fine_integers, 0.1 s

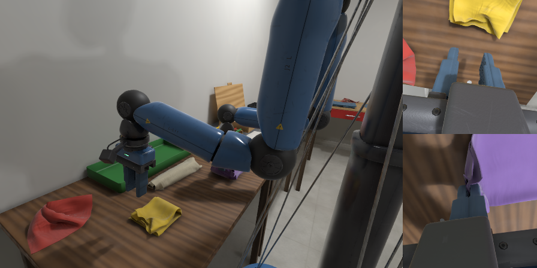R 331 -82 55, 1 0 -100, 1 -100 0, 3. L 397 304 132, 5 0 -100, -100 -1 -5, 30. Base. Camera -2 626 456, 50 -80 -32, -84 -54 4
33120,-8195,5545,31370,86,104,343,39704,30444,13189,-22015,21876,-558,3038,0,0,0

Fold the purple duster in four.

33127,-8419,6121,31594,85,-11,448,39707,30450,13176,-22014,21876,-557,3038,7,0,0
